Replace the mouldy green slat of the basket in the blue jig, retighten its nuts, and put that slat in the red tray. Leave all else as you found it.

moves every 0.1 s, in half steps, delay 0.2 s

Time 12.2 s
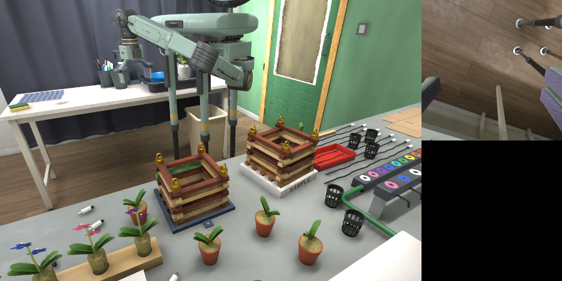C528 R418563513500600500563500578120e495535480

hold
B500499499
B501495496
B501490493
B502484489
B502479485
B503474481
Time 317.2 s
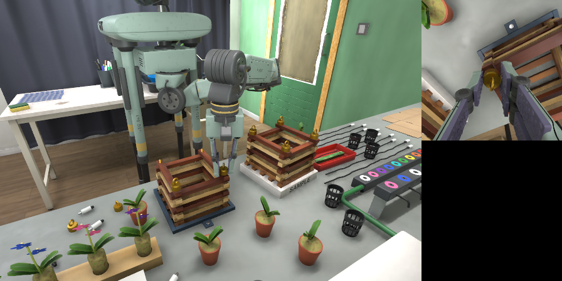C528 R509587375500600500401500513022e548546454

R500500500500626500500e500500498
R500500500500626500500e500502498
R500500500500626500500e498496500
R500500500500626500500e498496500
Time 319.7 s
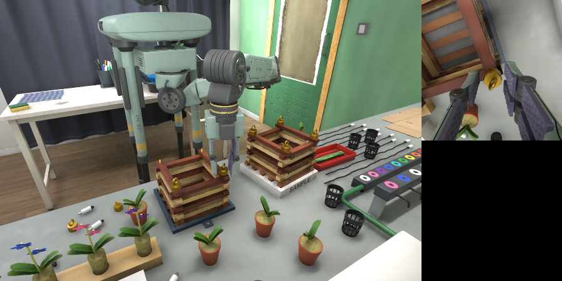C528 R509587375500600500597500524032e548544455

R500500500500374500500e494484504
R500500500500374502500e502504500
R502500500500372500500e500498502
R500500500500374500500e502504500
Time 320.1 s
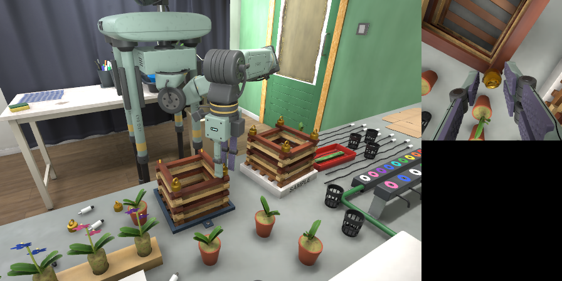C528 R509587375500600500544500590032e546537457

R500500500500374500500e498496502
R500500500500376500500e502506500
R502500500500376500500e498496500
R500500500500374500500e502504500
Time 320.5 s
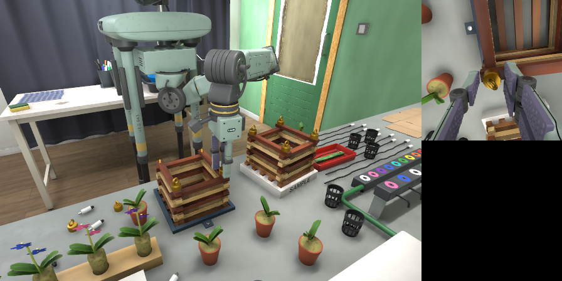C528 R509587375500600500457500590032e546537457

R500500500500376500500e498494502
R500500500500374500500e500502500
R500500500500372500500e502504502
R500500500500374500500e502506500
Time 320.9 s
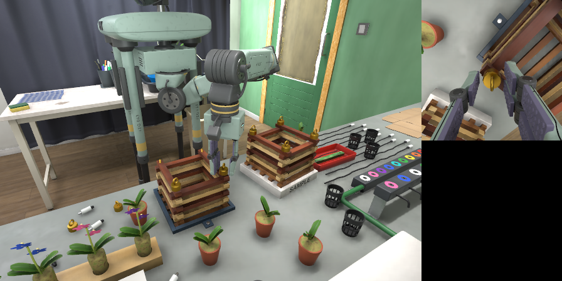C528 R509587375500600500403500526032e546537457

R500500500500374500500e500498500
R500500502502376500500e498496500
R500500502500376500500e502504498
R500500500500376500500e500500500
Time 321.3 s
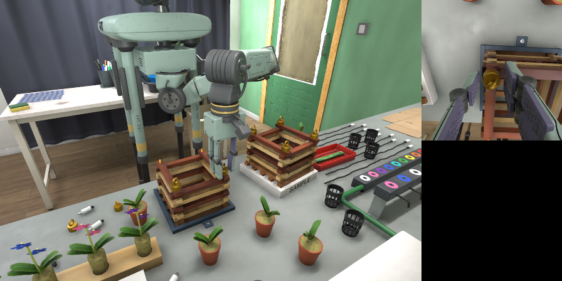C528 R509587375500600500420500441032e546537457

R498500500500374500500e502504500
R498500500500376500500e498496500
R500500500500372500500
R500500500500382500486e494486502
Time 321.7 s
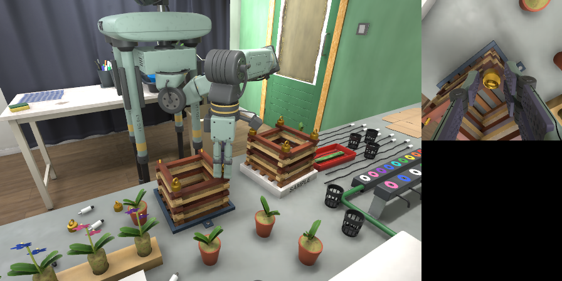C528 R509587375500600500493500400032e546537457

R500500500500422500500e502504498
R500500500500480502500
R502500500500544500500
R500500500500594500500
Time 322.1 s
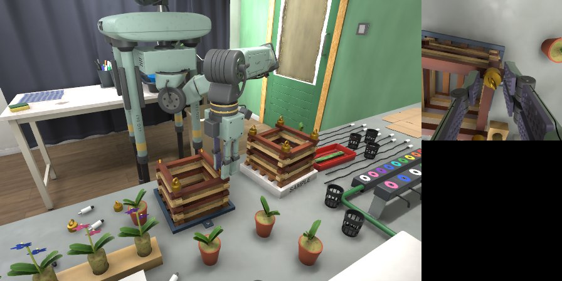C528 R509587376500600500564500423028e545536458

R500500498500620500500
R500500498500624500500e513550483
R500500498500628500500e507532487
R500500498498628500500e502512496
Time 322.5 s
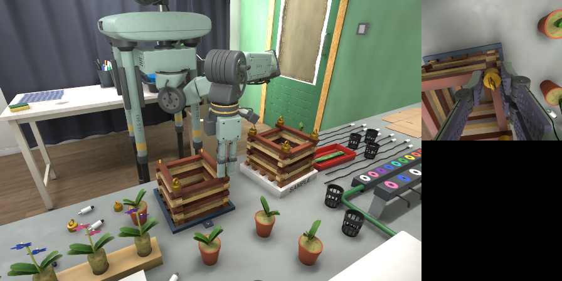C528 R509587376500600500519500402022e547541456

R500500498498626500500
R500500498498624500500e500500502
R500500498500628500500e500498500
R500500498500624500500e498490504
